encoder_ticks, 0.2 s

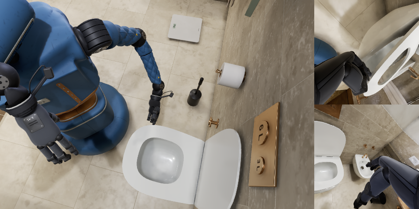R joints 136 9 -74 114 -91 107 -76, 430 28 590, 0 0 -100, 100 0 0, 96, tips 17 -13 122, 29 106 123, 6 107 125, -18 107 121. L joints -13 40 -12 77 -32 40 -134, 381 339 44, 71 -68 20, -14 14 98, 0, tips 23 -44 81, 24 -48 124, 6 -44 75, -13 -40 67. Torso joints 149. Camera 681 200 1168, -32 18 -93, 50 86 -1
3594,2153,1210,3346,1012,3264,1178,96,17,-13,122,29,106,123,6,107,125,-18,107,121,1901,2507,1914,2927,1682,2504,529,0,23,-44,81,24,-48,124,6,-44,75,-13,-40,67,149

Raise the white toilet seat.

3593,2154,1209,3346,1011,3263,1178,96,17,-13,122,29,106,124,6,107,125,-18,107,121,1839,2509,1970,3052,1710,2416,557,0,23,-44,81,24,-45,123,6,-44,75,-13,-40,67,149
